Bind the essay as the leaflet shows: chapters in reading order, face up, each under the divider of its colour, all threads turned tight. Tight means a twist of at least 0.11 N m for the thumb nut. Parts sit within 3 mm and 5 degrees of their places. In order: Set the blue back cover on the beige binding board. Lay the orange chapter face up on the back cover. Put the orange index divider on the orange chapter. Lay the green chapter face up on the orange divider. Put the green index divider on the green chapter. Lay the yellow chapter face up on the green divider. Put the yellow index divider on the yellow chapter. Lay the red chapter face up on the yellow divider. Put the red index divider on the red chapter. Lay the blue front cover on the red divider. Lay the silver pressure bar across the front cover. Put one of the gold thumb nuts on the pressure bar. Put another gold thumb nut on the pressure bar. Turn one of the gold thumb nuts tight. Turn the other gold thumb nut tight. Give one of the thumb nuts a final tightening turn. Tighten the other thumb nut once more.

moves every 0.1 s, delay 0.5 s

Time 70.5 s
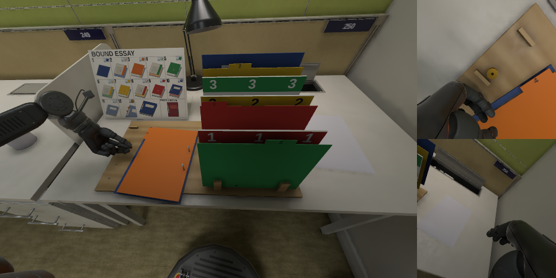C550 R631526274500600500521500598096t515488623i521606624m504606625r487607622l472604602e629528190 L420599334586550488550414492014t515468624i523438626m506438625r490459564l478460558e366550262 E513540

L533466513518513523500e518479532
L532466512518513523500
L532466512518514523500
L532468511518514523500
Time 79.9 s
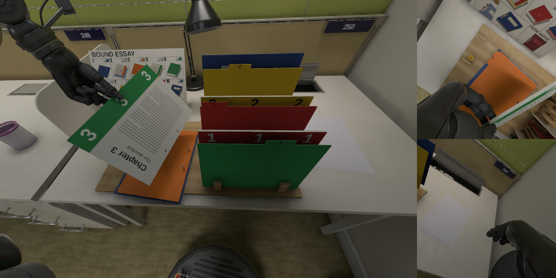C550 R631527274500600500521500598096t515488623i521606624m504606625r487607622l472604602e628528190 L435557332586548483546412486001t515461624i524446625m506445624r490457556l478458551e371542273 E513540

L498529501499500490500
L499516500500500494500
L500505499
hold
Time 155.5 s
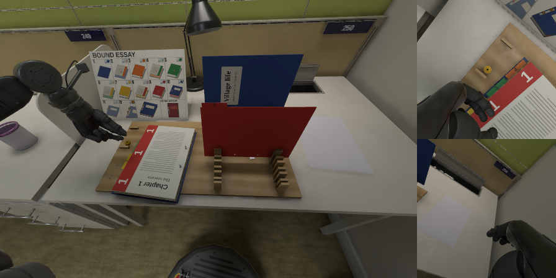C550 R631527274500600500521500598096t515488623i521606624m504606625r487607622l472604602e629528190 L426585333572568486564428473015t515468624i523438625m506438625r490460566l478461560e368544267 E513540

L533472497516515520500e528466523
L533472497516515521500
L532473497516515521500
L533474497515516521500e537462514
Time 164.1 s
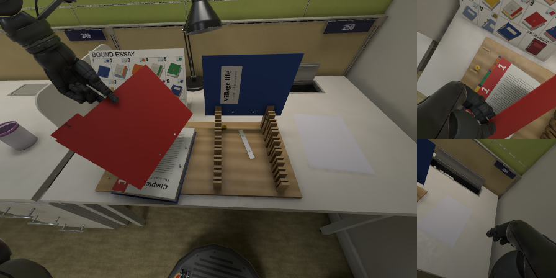C550 R631527274500600500521500598096t515488623i521606624m504606625r487607622l472604602e628528190 L433555331575563482558423475000t515460624i524449625m506449625r490457556l478458551e372535273 E513540

L495544500498499484500
L496537500498499487500
L497530500499500490500
L498517500500500494500
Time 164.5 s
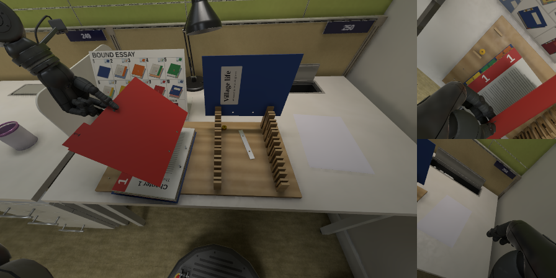C550 R631527274500600500521500598096t515488623i521606624m504606625r487607622l472604602e629528190 L431564331588547487546412493000t515460624i524449625m506449625r490457556l478458551e368543266 E513540

hold
hold
hold
hold
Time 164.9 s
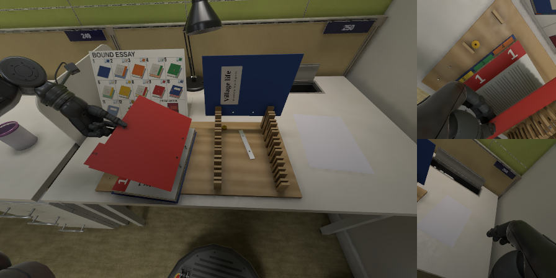C550 R631527274500600500521500598096t515488623i521606624m504606625r487607622l472604602e629528190 L429582331596525487525403497000t515460624i524449625m507449625r490457556l478458551e366548261 E513540

L501499500
L502499500
hold
hold
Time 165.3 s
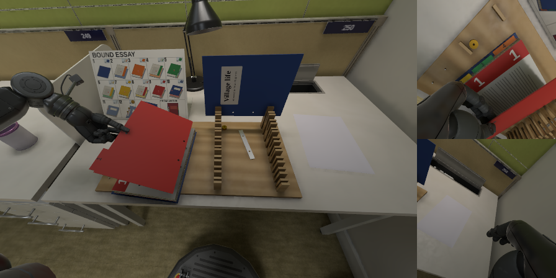C550 R631527274500600500521500598096t515488623i521606624m504606625r487607622l472604602e629528190 L429584331596523487523403497000t515460624i524449625m507449625r490457556l478458551e365549261 E513540

hold
L499504500499500499500
L499509500499500497500
L498513500499500496500
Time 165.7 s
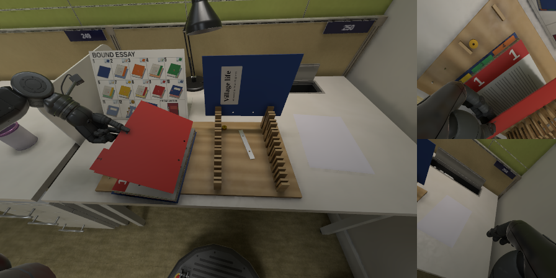C550 R631527274500600500521500598096t515488623i521606624m504606625r487607622l472604602e629528190 L429583331596523487523403497000t515460624i524449625m507449625r490457556l478458551e366549261 E513540

L498515500499500496500
L498514500499500497500
L498511500499500498500
L498507500499500500500t502480492i498508497
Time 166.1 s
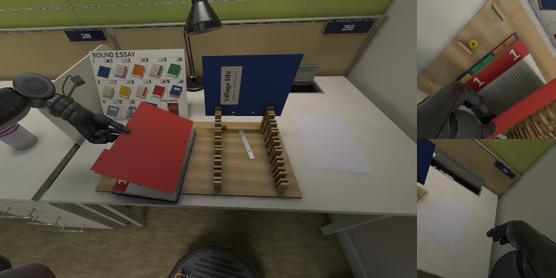C550 R631527274500600500521500598096t515488623i521606624m504606625r487607622l472604602e629528190 L429586332597521487521402497000t515460624i524449625m507449625r490457556l478458551e366549261 E513540

L499504500500501503500
L500502500500502504500
L500500500499503502500
L500499501498504501500
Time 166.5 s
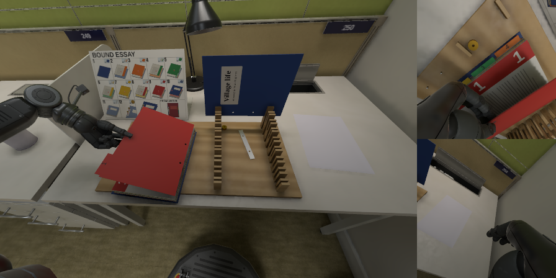C550 R631527274500600500521500598096t515488623i521606624m504606625r487607622l472604602e629528190 L428591332598517487517401499000t515460624i524449625m507449625r490457556l478458551e366550261 E513540

L500499501498504500500
L499499500
L498499500500500500500
L499499499501497500500
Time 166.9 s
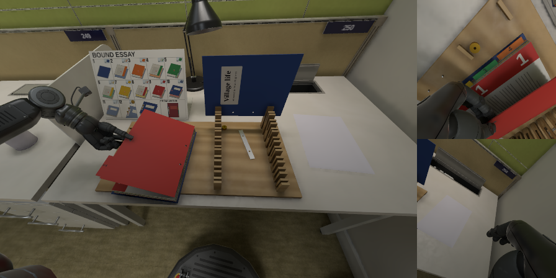C550 R631527274500600500521500598096t515488623i521606624m504606625r487607622l472604602e629528190 L428593332597520484520402499000t515460624i524449625m507449625r490457556l478458551e366549263 E513540

L499498499502495500500
L499498499503494500500
L499499499503495500500
L498501500501497501500
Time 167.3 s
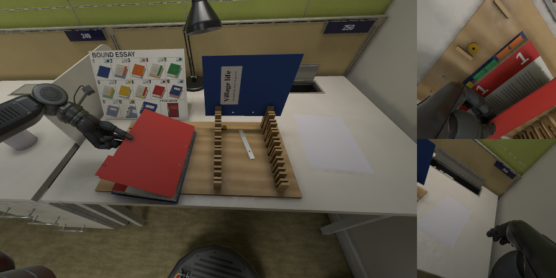C550 R631527274500600500521500598096t515488623i521606624m504606625r487607622l472604602e629528190 L428593332596520480521402500000t515460624i524449625m507448625r490457556l478458551e367549264 E513540

L497503500500500502500
L496505501499502502500
L496507501499503502500
L496510501
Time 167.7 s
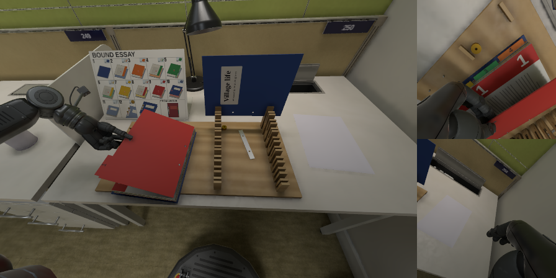C550 R631527274500600500521500598096t515488623i521606624m504606625r487607622l472604602e629528190 L427593332597521489521402498000t515460624i524449625m507449625r490457556l478458551e365550260 E513540

L496513501500501501500
L497515501
L498515500500500502500
L499510500
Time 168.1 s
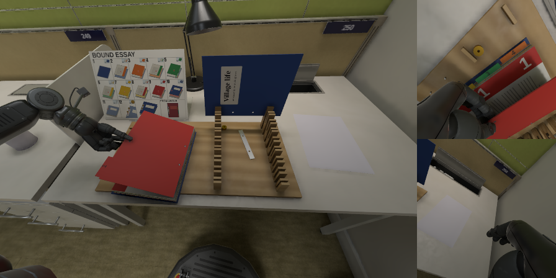C550 R631527274500600500521500598096t515488623i521606624m504606625r487607622l472604602e628528190 L426595332596524486524403499000t515460624i524449625m507448625r490457556l478458551e366550261 E513540

L500503499
hold
hold
L500501500501500504500
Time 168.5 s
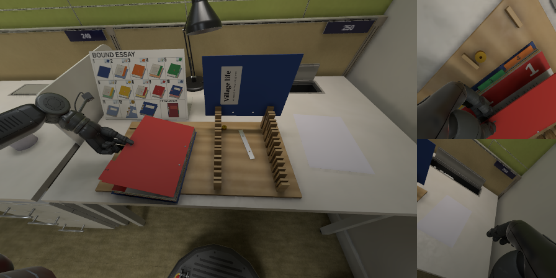C550 R631527274500600500521500598096t515488623i521606624m504606625r487607622l472604602e629528190 L425602332596526486526403498000t515460624i524449625m507448625r490457556l478458551e366550263 E513540

L500502500501500507500
L500503501502500510500
L500505501502500511500
L500505500501500511500
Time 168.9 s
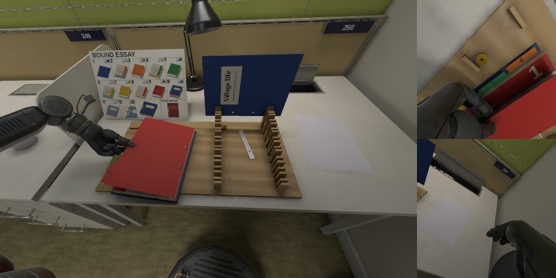C550 R631527274500600500521500598096t515488623i521606624m504606625r487607622l472604602e629528190 L425602332595526486526404498000t515460624i524449625m507448625r490457556l478458551e366550263 E513540

L500504500501500509500t502485494i498506497m498507496
L499501500501500505500t501495498i499502499m499503499
Lt500501500i500500499m501500500
L498497500t500502500i500499500m501499499
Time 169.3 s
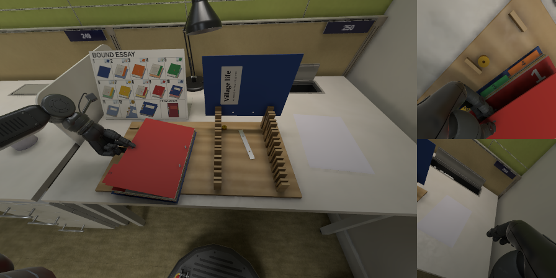C550 R631527274500600500521500598096t515488623i521606624m504606625r487607622l472604602e629528190 L425605332590540487540409496000t515460624i524448625m507448625r490457556l478458551e366550263 E513540

L497497500t500502500i500499500m500499499
L496498500t500502500i500498500m500498499
L494499501t500505500i500495500m500493500r500501501l500501501
L492499501t500504500i500495500m500494500r500503503
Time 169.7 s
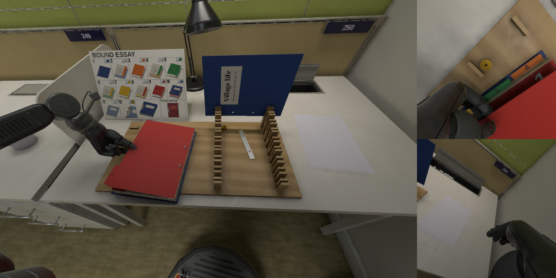C550 R631527274500600500521500598096t515488623i521606624m504606625r487607622l472604602e629528190 L425606332588546487546411495000t515461624i524447625m508447626r490457556l478458551e366549264 E513540

L490499501m499497500r500502506l501502505
L488499501i500498500l501501504
L488499501r500500503
L493499501r500500502l500500504
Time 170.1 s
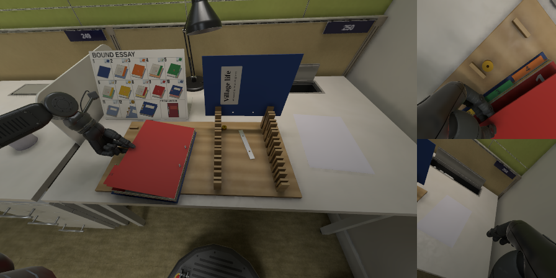C550 R631527274500600500521500598096t515488623i521606624m504606625r487607622l472604602e629528190 L423605332588546487546411495005t515464624i524444625m508443625r490458556l478459551e366550263 E513540

Lr500500502
Lr500500502l500501503
Lr500500502l500500501
L500498500t500501500i500499500m500499500r500500502
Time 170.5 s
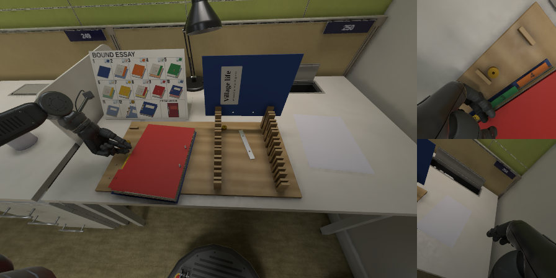C550 R631527274500600500521500598096t515488623i521606624m504606625r487607622l472604602e629528190 L418605333588546487546411495011t515466624i524440625m507440625r490460562l479460555e366550262 E513540

L498487501500500501500r500500502
L497473502501501502500t500502500i500498500m500498500
L502463506504503505500
L510459511507506509500
L520458518510510514500
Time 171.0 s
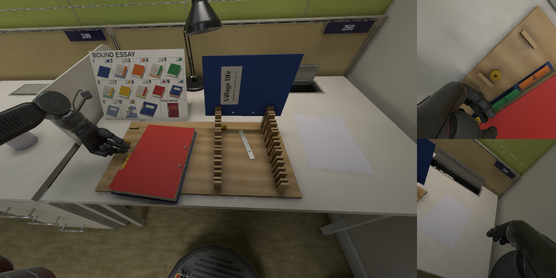C550 R631527274500600500521500598096t515488623i521606624m504606625r487607622l472604602e629528190 L418605333588546487546411495011t515466624i524440625m507440625r490460565l478461559e366550262 E513540

L528459522513513517500
L534461524516514520500
L535462524517514521500e523474535
L536462524517515521500e528470534
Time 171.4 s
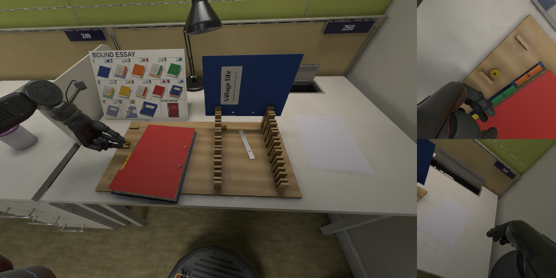C550 R631527274500600500521500598096t515488623i521606624m504606625r487607622l472604602e629528190 L419592336583554486552416488015t515468624i524438625m507438625r490460566l478461559e367548264 E513540

L536462524516515521500
L535464523516515521500
L535462524517515521500
L534464522517514521500
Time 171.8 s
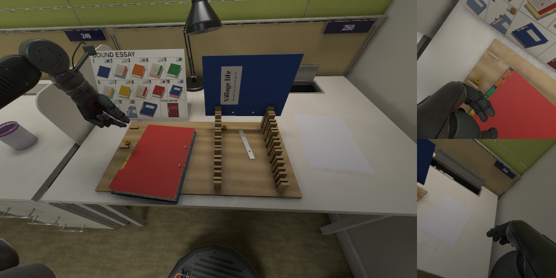C550 R631527274500600500521500598096t515488623i521606624m504606625r487607622l472604602e629528190 L429578344565575485567435464016t515468624i524438625m507438625r490460566l478461559e374539278 E513540

L535464522517515521500e538471519
L534465522516515520500e538472515
L535464522517515520500
L535466520517514520500
